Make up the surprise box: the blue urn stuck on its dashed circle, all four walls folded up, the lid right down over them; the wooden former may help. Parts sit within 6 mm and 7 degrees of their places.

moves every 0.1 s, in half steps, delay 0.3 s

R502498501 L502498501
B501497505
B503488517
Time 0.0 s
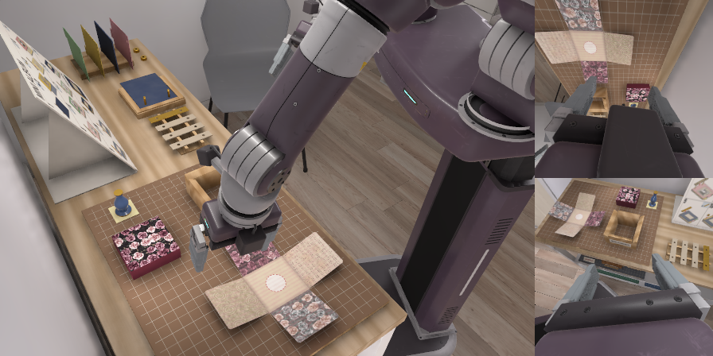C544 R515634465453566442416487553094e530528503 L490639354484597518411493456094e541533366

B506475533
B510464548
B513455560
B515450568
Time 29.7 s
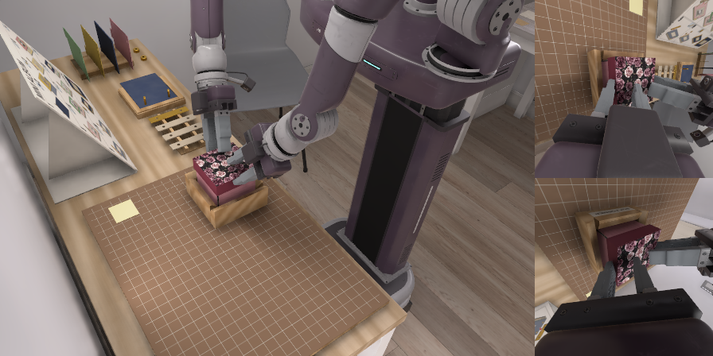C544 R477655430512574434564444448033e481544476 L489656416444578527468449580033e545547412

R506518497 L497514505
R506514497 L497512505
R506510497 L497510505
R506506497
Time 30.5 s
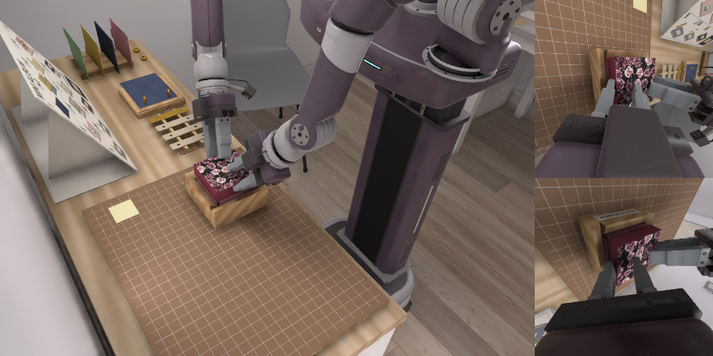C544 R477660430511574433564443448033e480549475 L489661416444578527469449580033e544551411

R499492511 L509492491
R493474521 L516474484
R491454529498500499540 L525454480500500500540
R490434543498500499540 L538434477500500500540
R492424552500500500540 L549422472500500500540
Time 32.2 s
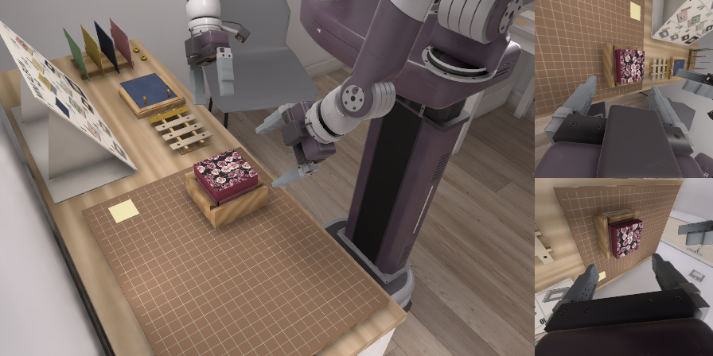C544 R473635449512573433563442448094e483526494 L505636406443577528469448580094e560528408

hold
hold
hold
hold
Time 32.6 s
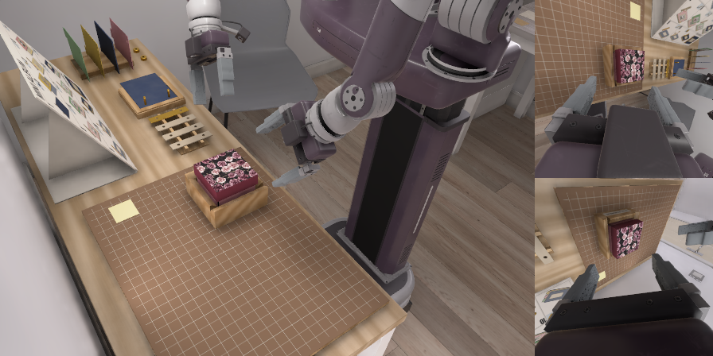C544 R473635449512573433563442448094e483526494 L505636406443577528469448580094e560528408

hold
hold
hold
hold
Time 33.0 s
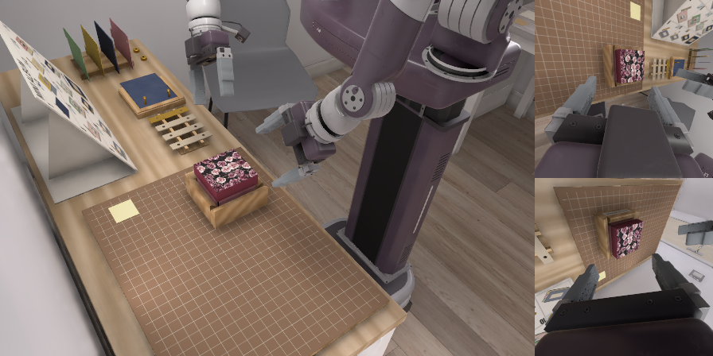C544 R473635449512573433563442448094e483526494 L505636406443577528469448580094e560528408

done
